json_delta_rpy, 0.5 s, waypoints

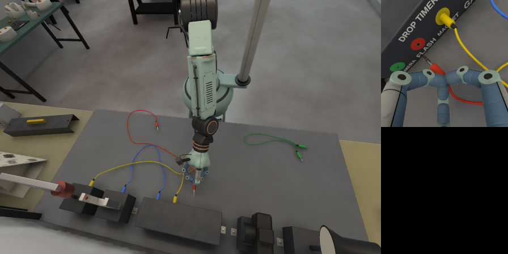R 512 32 51, 66 -10 -75, -74 -26 -62, 0, tips 0 -5 130, 9 3 134, -9 3 134. Base. Camera 683 114 753, -51 -18 -84, -18 98 -9

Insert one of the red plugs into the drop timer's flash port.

{"arm": {"position": {"x": 24.7, "y": 8.9, "z": -10.3}, "rotation": {"roll": 3.0, "pitch": -3.9, "yaw": -6.9}, "grip": 0.08, "thumb": {"thumb_x": 0.0, "thumb_y": 12.9, "thumb_z": -10.1}, "index": {"index_x": -23.9, "index_y": -12.1, "index_z": -23.2}, "middle": {"middle_x": 24.0, "middle_y": -11.1, "middle_z": -23.2}}, "base": {"forward": 0.3, "left": 0.0, "turn_left": 0.0}}
